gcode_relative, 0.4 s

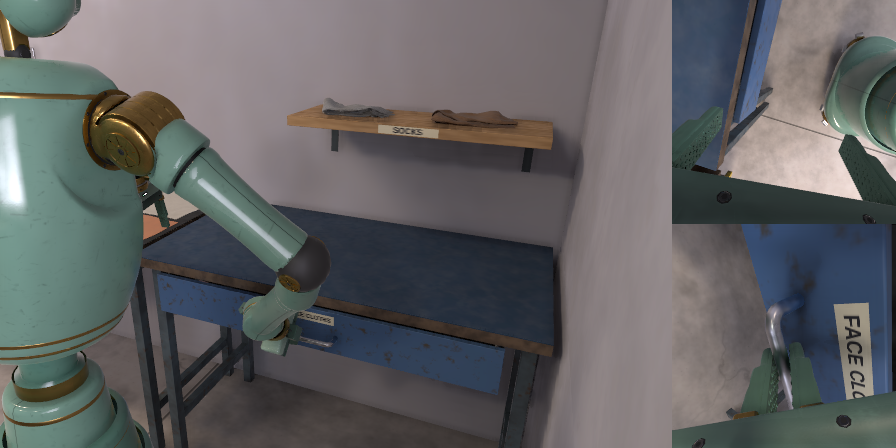R 408 -310 677, 74 2 -67, 67 0 74, 12. L 345 44 911, 15 -10 -98, -99 -6 -14, 110. Base. Camera -540 -798 1390, 86 35 -36, 38 -92 2

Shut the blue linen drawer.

T1 G91 G1 X5.7 Y-0.2 Z0.0 A0.0 B0.0 C0.0 S9.3
